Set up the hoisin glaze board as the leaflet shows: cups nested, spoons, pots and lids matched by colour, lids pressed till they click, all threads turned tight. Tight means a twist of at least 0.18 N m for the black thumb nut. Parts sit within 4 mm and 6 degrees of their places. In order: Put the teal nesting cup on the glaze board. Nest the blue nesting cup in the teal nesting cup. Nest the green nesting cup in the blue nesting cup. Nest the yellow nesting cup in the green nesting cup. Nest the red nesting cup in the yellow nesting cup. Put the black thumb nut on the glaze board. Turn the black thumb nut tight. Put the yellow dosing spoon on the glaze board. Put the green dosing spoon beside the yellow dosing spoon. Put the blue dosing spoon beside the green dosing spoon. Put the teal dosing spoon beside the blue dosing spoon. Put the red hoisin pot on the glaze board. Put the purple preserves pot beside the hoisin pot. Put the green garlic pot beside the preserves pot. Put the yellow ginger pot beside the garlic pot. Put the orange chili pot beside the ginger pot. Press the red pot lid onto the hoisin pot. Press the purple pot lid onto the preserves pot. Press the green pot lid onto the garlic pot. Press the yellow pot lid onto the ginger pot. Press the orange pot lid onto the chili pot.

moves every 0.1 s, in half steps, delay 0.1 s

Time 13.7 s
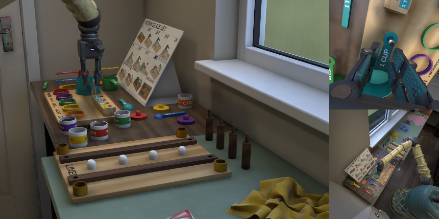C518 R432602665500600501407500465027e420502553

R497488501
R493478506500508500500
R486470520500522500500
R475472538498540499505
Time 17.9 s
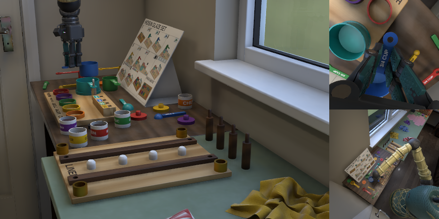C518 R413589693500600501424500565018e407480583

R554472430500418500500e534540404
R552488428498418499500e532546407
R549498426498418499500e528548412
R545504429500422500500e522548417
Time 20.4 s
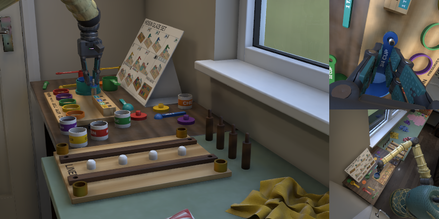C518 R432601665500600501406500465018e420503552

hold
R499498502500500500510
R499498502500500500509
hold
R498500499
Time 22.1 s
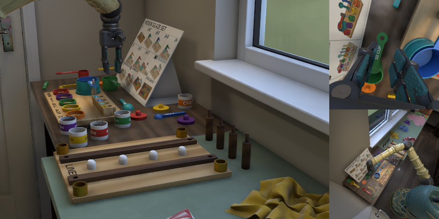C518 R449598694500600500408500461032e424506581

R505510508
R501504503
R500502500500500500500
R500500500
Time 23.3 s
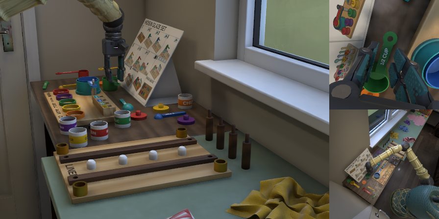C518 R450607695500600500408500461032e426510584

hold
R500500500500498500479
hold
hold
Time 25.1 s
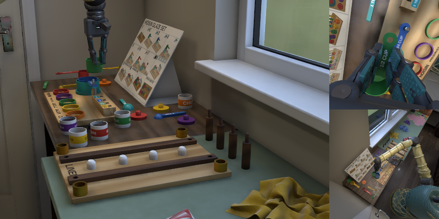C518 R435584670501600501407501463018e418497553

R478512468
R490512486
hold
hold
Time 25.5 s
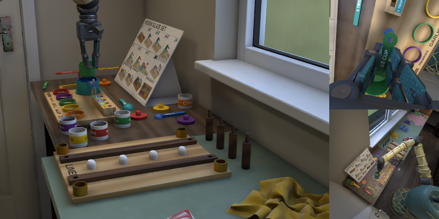C518 R432586665500600501407501464018e417498549

hold
R498506499
R498516499
R498526499
R499532502
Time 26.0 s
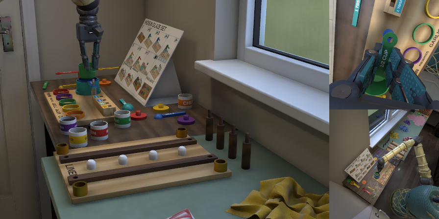C518 R432589665500600501407501464018e417498550

R499534502e511518504
R498534499
R501530498
R500526500
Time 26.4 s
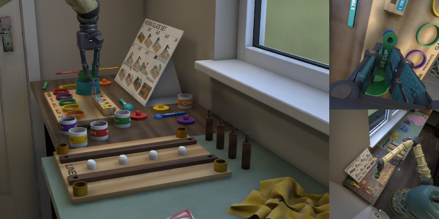C518 R432596665500600501407501464018e419501551

R497520501
R497514501
hold
R500500500
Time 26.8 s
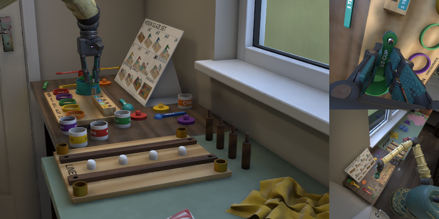C518 R432600665500600501407501464018e420502552

hold
hold
R499500502500500500510
R499500502500500500509
hold
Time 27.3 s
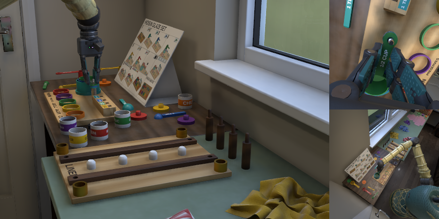C518 R432600665500600501407501464027e420502552

hold
R500494500
R499484502
R499474515500508500500
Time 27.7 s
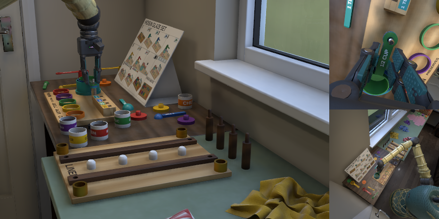C518 R432599665500600501407501464027e420502551

R499470536500518500500e499486532
R503476565500530500505e500484562
R506490592500544500500e501480596
R505500608500552500500e497482616
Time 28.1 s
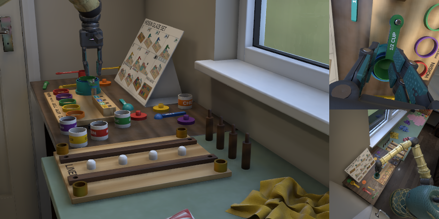C518 R433594678500600501401500486032e419498565

R505502619500556500500e494486626
R506502622500558500500e489490628
R506504622501558498500e483496626
R506506622501558498500e479502625
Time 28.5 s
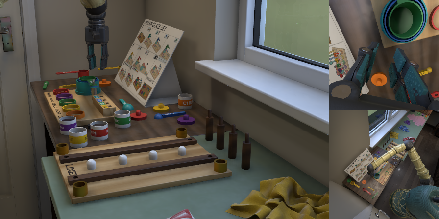C518 R434595705500600500404500529032e417496593

R506506622501560498500e476508623
R506506622501560498500e472514622
R506508622501558498500e468524620
R506508617501558498500
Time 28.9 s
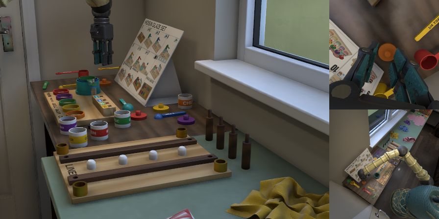C518 R435596731500600499427500568032e411499620

R505506613501556498500
R505504602503548499500
R505504585503540499500e471538579
R504508557501528498500e480534554
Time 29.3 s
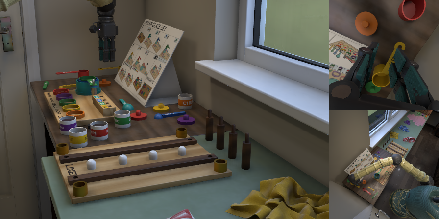C518 R436597754499600500456500590032e403507643

R503512531501516498500
R501510513503508499500
hold
R500500500
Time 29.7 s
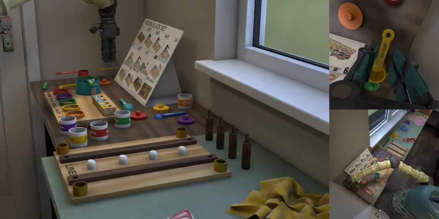C518 R437599758500600500464500593032e402510647

hold
hold
R499508497
R498518495
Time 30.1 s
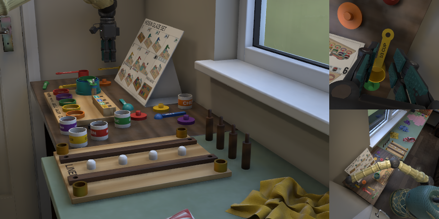C518 R436600758500600500464500593032e402510647

R497528497
R498534499
R500530500
R500520500
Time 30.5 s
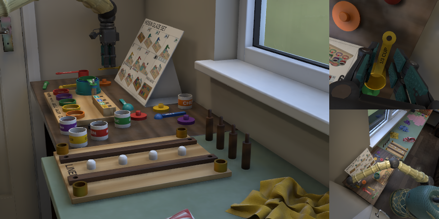C518 R436607758500600500464500593032e403513648

R498508499
R498502499498500499479
R500498500
hold
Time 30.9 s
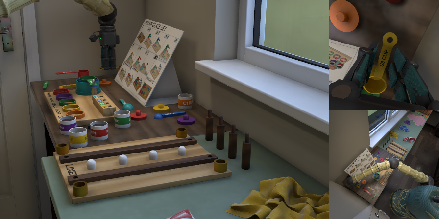C518 R436608758500600500464501593018e402513648

hold
hold
hold
R500498500500500500490
R500488500
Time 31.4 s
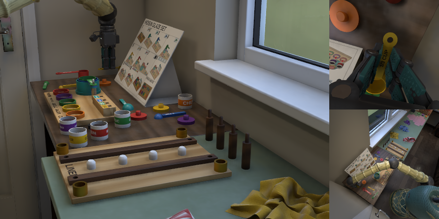C518 R436608758500600499464501593017e402513648

R500474500
R497452497500498500500e500480487
R493432489500494500500
R482418468500484500500
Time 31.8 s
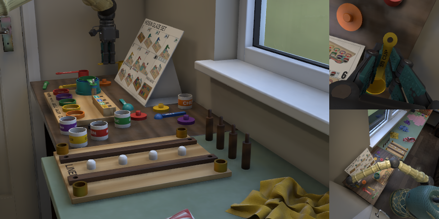C518 R436598757500600500462500592017e402508645

R469416446500474500500
R455434421500462500500e514430409
R446462403499452502500
R450484392499446504500
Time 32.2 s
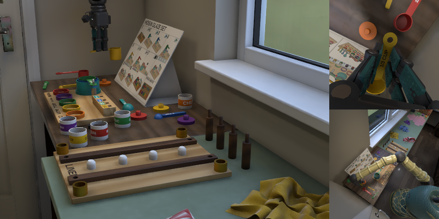C518 R427584741501600500438501579017e404493627

R457492386499444502500e528468385
R472496379499442502500e533482378
R488498376499440502500e534494378
R507500377497440501500e535506377
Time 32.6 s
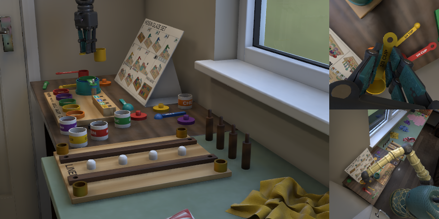C518 R420583715501600501411500545017e410487600

R519504379497442501500e533516378
R527502380499442502500e529522376
R532502380499442502500e523526376
R531502383497444501500e517530380
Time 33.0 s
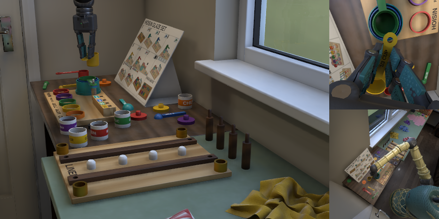C518 R426583688500600501400500502017e416491573

R530502392497448501500e512534387
R525502409498456499500e506530404
R520504429500466500500
R512510455497478501500
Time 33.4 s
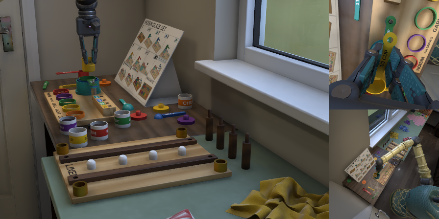C518 R431583668500600502405501469017e417498551

R506512477497488501500
R501510492
hold
hold
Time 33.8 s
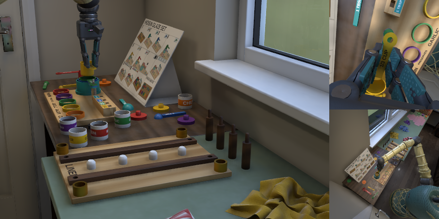C518 R432585665500600500407500464017e418499549

hold
R499506502
R499514502502500501500
R499526502
R500532500
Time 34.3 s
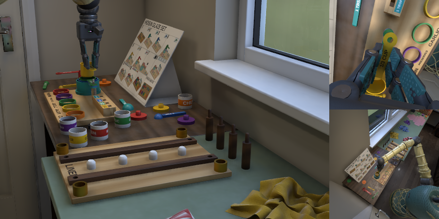C518 R432588665500600501407500464017e418500549

R498534499e510516502
R498534499e510516502
R500530500e507512505
R500524500e505510504
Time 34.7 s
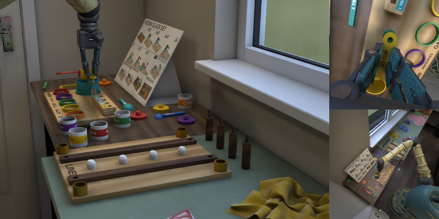C518 R432595665500600501407500464017e420503550

R499518502e506510502
R497514501
hold
R500502500
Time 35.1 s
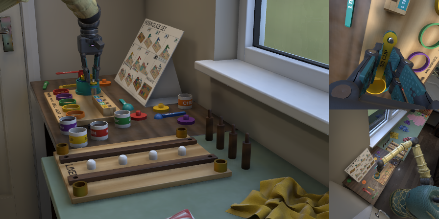C518 R432599665500600501407500464017e421504550

hold
hold
R500500500500500500510
hold
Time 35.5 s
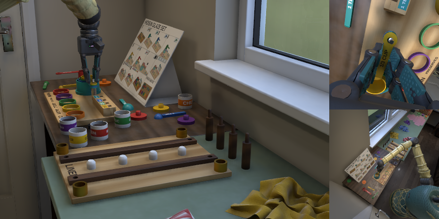C518 R432599665500600501407500464022e421504550

hold
hold
R497498501
R497488501
R498478506500504500500
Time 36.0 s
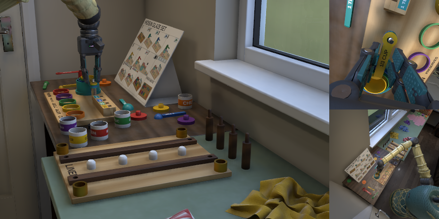C518 R432598665500600501407500464027e421504550

R489472524500514500500
R476472547500528500505
R462482573498544499500e493466576
R453494593498556499500e492466602
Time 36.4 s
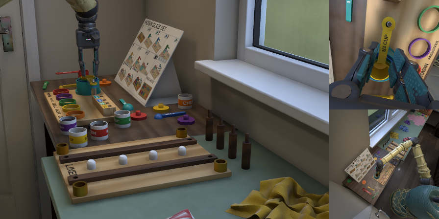C518 R427593675500600501401500485032e419498560

R448504605500564500500e485464616
R447502608501568498500e476462621
R443502609501568498500e471466624
R442502611500568500500e465470623
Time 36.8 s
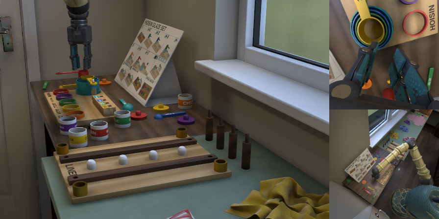C518 R415594698501600500406501534032e414490587

R444506609500570500500e458474623
R443508609502568501500e454478619
R442510604502566501500e449484613
R447510596501562498500e448490605
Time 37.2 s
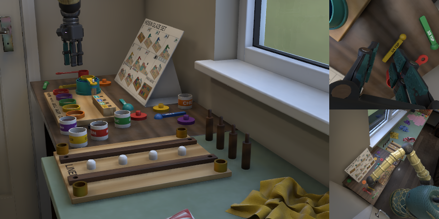C518 R402595722500600500436500576032e404485614

R457510580501552498500e455496586
R466510562502540501500
R477512538502526501500
R489512519502512501500
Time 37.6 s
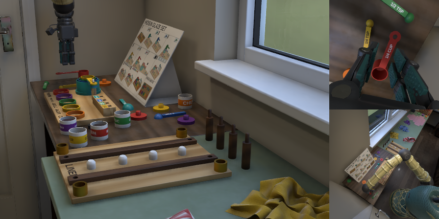C518 R395598736500600499462501593032e396485630

R497506507502504501500
hold
hold
hold
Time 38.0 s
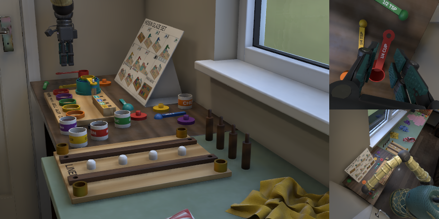C518 R394599737500600500464500593032e396485631

R498510499501500498500
R498520499
R500530500
R502534501
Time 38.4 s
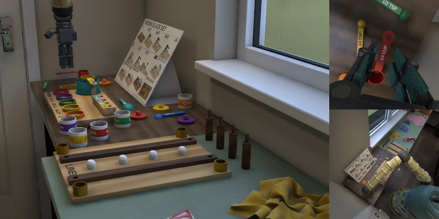C518 R394603737500600500464500593032e396486632

R500530500e510516508
R498520499
hold
R500502500500500500478
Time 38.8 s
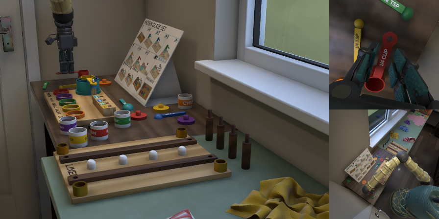C518 R394608737500600500464500593032e397489633

hold
hold
hold
hold
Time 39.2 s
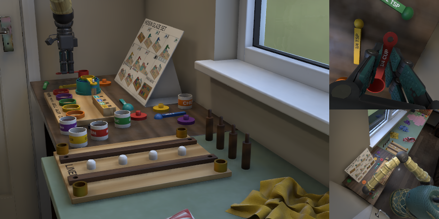C518 R394608737500600500464500593017e397489633

hold
R498498499
R501488498
R502476494500496500500
R511466476500484500500
R524460453500472500500e524488441
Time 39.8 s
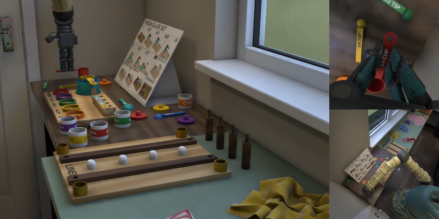C518 R395603735500600500459500591017e398486630

R537458428500458500500e539492412
R548458411500444500500e546496393
R551456402500438500500e546500381
R554456396498436499500e544506376
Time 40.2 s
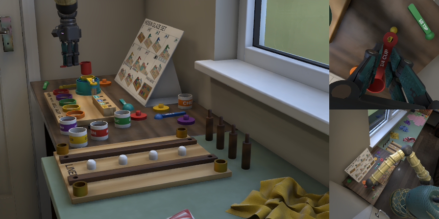C518 R405594717501600501427500569017e407485607

R556456395498434499500e538512373
R556458395497432501500e532516373
R555464392497432501500e530522374
R556474391498432499500e525530375
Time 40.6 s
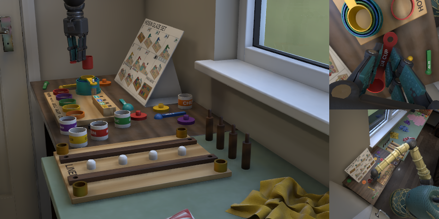C518 R417585693500600501403500524017e414489578

R557484393498432499500e521538380
R555494399498436499500e515542390
R544500416499446502500
R535502434500458500500
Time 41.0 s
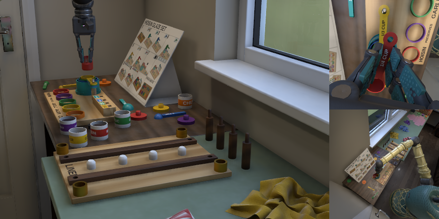C518 R428583671500600502403500477017e418497554

R522506459498472499500
R510510480498486499500
R505508493
hold
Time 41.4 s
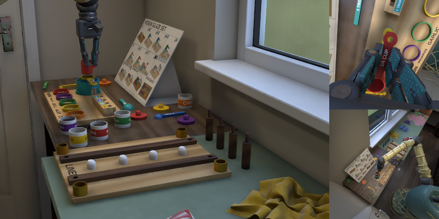C518 R432584665500600501407501464017e418500548

R500500500500500500500
hold
hold
R497506501
R497514501
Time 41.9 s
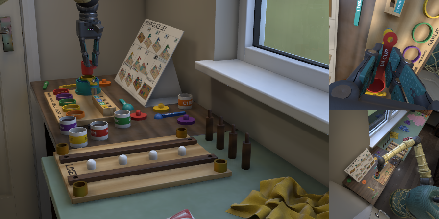C518 R432585665500600501407501464017e418500548

R499524502e510516502
R499532502
R500536500
R498534499
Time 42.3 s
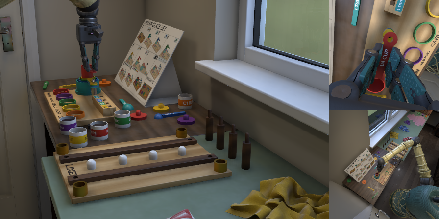C518 R432591665500600501407500464017e420503549

R497528501
R497522501
R500518500
R500514500
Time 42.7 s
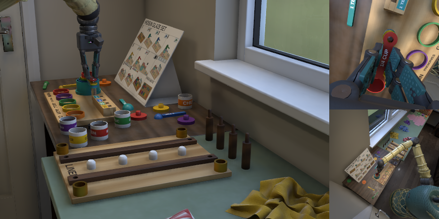C518 R431597665500600501407501464017e421504550

R500508500
hold
hold
R498500499500498500510
